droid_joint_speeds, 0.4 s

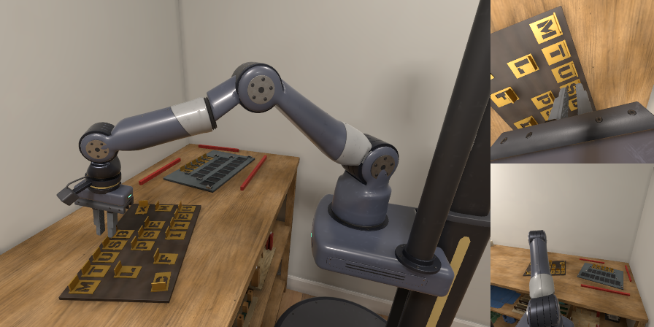R joints -31 63 39 -3 68 109, 639 335 72, 16 3 -99, 96 23 16, 17. Torso joints 503. Base. Camera 161 730 468, 29 -88 -39, -95 -32 1

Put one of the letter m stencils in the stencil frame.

[-0.26, 0.44, -0.80, -0.01, 0.37, 0.11, 0.85, 0.000, 0.000, 0.000, 0.000]
